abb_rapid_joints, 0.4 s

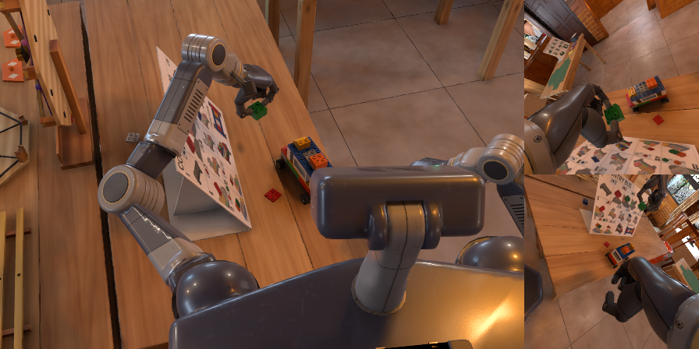R joints 68 63 -52 126 87 -98 -2, 362 -199 203, 0 0 -100, 66 75 0, 7, tips 18 31 107, 18 63 107, 7 43 74, -10 40 66, -21 39 60. L joints 26 90 -59 60 88 -82 -23, 616 103 262, 0 0 -100, -56 83 1, 16, tips 17 -25 107, 18 -66 107, 7 -45 62, -10 -43 56, -22 -41 51. Torso joints 485. Base. Camera -291 181 1129, 64 -6 -77, -10 -99 0
T_ROB_R: MoveAbsJ [68.2,62.7,-52.3,125.5,86.7,-98.2,-1.8], vmax, fine, tool0;
T_ROB_R: g_MoveTo 6.9;
T_ROB_R: Set_thumb [17.8,31.2,106.8];
T_ROB_R: Set_index [17.8,63.0,107.5];
T_ROB_R: Set_middle [6.6,43.0,74.0];
T_ROB_R: Set_ring [-9.7,40.0,65.8];
T_ROB_R: Set_little [-21.3,39.2,59.6];
T_ROB_L: MoveAbsJ [25.9,89.7,-59.2,60.3,88.4,-82.4,-23.1], vmax, fine, tool0;
T_ROB_L: g_MoveTo 15.6;
T_ROB_L: Set_thumb [17.4,-24.8,107.1];
T_ROB_L: Set_index [17.6,-66.0,107.2];
T_ROB_L: Set_middle [6.5,-44.7,62.4];
T_ROB_L: Set_ring [-9.9,-42.6,56.2];
T_ROB_L: Set_little [-21.6,-41.3,51.1];
Set_torso [485.1];
Set_base [0.0,0.0,0.0];

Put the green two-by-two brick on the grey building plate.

T_ROB_R: MoveAbsJ [68.2,62.7,-52.2,125.5,86.7,-98.2,-1.8], vmax, fine, tool0;
T_ROB_R: Set_thumb [17.8,31.2,106.7];
T_ROB_R: Set_index [17.6,63.0,107.5];
T_ROB_R: Set_middle [6.5,43.6,74.8];
T_ROB_R: Set_ring [-9.7,40.0,66.2];
T_ROB_R: Set_little [-20.9,39.3,59.1];
T_ROB_L: MoveAbsJ [17.8,84.4,-64.5,59.8,87.3,-75.4,-25.8], vmax, fine, tool0;
T_ROB_L: g_MoveTo 0.9;
T_ROB_L: Set_thumb [17.8,-34.4,102.7];
T_ROB_L: Set_index [19.6,-54.0,103.0];
T_ROB_L: Set_middle [6.5,-44.8,62.3];
T_ROB_L: Set_ring [-10.0,-42.8,56.0];
T_ROB_L: Set_little [-20.9,-40.4,51.8];
Set_base [-0.2,0.1,0.0];
